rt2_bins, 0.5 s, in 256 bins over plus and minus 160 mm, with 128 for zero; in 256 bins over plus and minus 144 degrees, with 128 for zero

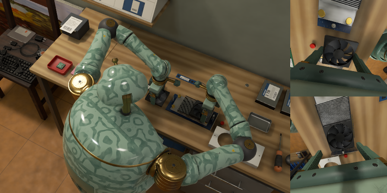R 532 -101 90, 1 0 -100, 95 30 1, 110. L 437 136 55, -1 0 -100, -95 -31 1, 91. Base. Camera -265 -467 1419, 40 39 -83, 73 -69 2

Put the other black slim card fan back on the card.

0 123 33 131 128 128 128 0 153 86 159 128 128 128 70 128 128 128
